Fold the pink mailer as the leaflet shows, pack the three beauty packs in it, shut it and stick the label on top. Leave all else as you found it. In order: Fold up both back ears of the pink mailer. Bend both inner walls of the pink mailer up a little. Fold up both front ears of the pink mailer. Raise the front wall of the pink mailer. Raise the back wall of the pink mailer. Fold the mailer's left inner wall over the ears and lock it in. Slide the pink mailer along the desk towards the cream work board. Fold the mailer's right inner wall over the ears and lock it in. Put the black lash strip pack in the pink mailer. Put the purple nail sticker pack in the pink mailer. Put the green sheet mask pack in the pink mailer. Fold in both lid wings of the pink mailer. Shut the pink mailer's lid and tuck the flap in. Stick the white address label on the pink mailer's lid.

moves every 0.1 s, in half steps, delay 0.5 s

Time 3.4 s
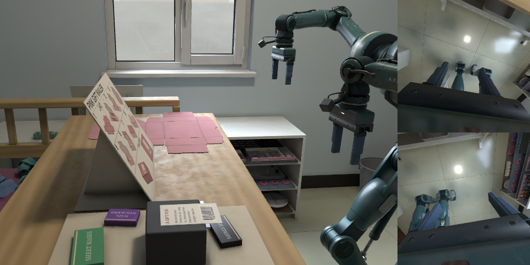C519 R582568615499600500477500597110e645509655 L594590468500600500476500597070e639539408

R500516500494508499500e500530513
R499524497490510497500e497538514
R497530492488512497500e494550517
R496534485486512497500e488562516
R494540475487510496500e481568515
R492544465486508493500e468568507
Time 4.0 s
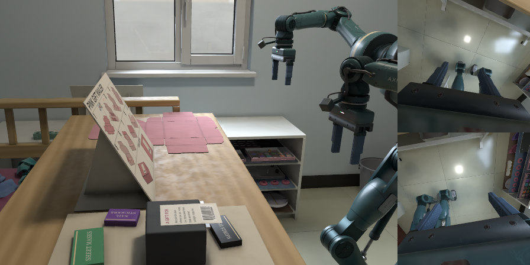C519 R582569615500600499479501598110e645510656 L594590468500600500476500597070e638539408

R490544453486506493500e461572503
R486540442489504495500e449570495
R485536430492500494500e440564486
R486534424496496494500
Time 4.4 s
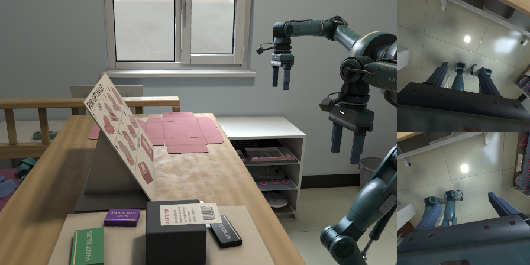C519 R581575613501599490487510599110e644521659 L593590468500600500476500597070e638539408

R485526421499494497500e427550471
R485518421503492499500e424522463
R487510422508490502500e423506458
R488506429512490503500e426496455 L500500500
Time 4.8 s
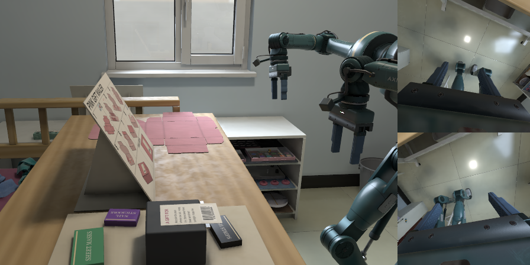C519 R579585603505598480493521598110e635536660 L594590468500600500476500597070e638539408

R488502438513490506500e432492452
R490498448514490507500e440486453
R492498456514492509500e451478459
R492496465514494509500e461478466
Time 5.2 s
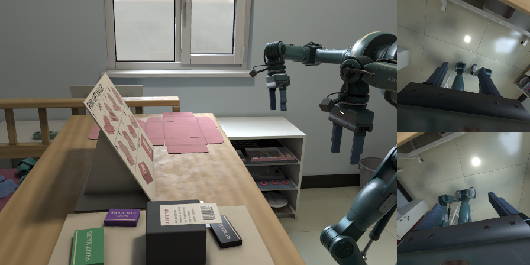C519 R576591589509597478491522597110e619547654 L594590468500600500476500597070e638539408

R493494474512494508500e468478469
R493496483508496506500e478484476
R496498489505498504500e486492487
R498498495e495496491
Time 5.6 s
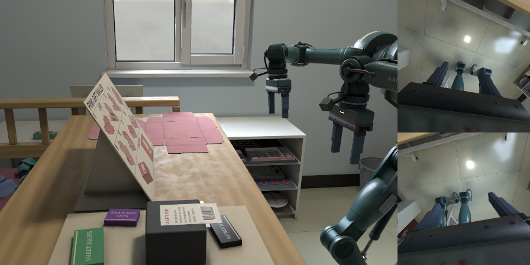C519 R572591572507599490482511598110e604545643 L594590468500600500476500597070e638539408

R498498499502500501500e497498496
R500500500e500498500
hold
hold
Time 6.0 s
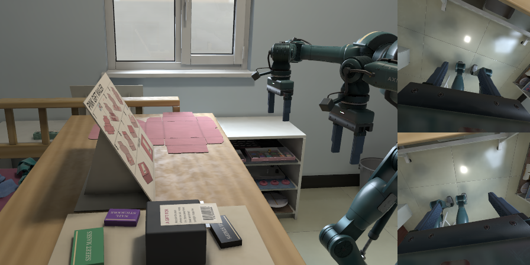C519 R570591566501600499477501597110e597541637 L594590468500600500476500597070e638539408

hold
B502497500
B505494499
B507490498
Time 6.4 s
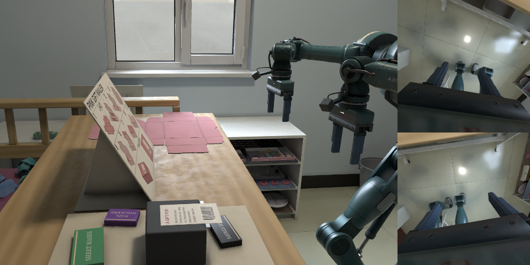C519 R570590565500600500477500597110e596540635 L594590468500600500476500597070e638539408

B509487497
B511484497
B514481497
B516478497
B518475496
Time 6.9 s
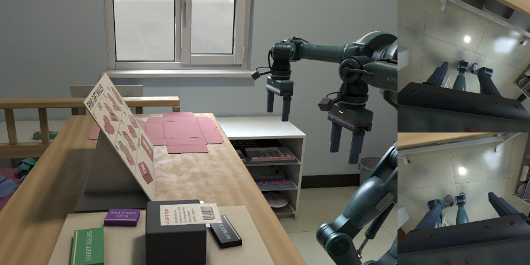C519 R570590566500600500477500597110e595540637 L593590469500600500476500597070e637539409

B520473495
B521470495
B522468494
B524466494
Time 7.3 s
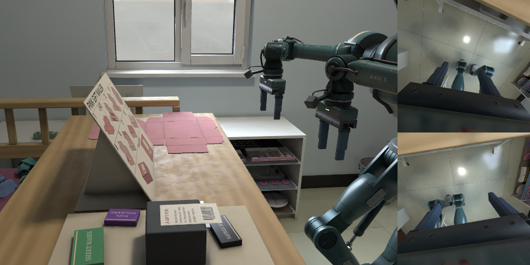C519 R563590573500600500478500598110e589540643 L586590475500600500477500597070e630539415

B526465494
B526464494
B527463493
B527462493
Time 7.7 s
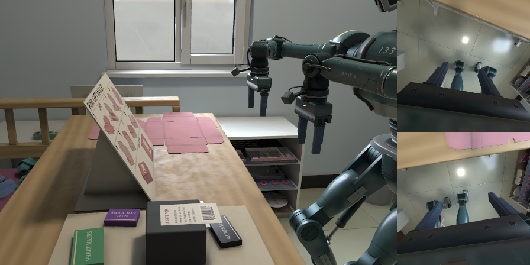C519 R553590584500600500479500598110e580540654 L574590486500600500479500598070e617539426

B528461493
B528461494
B528461494
B527462493
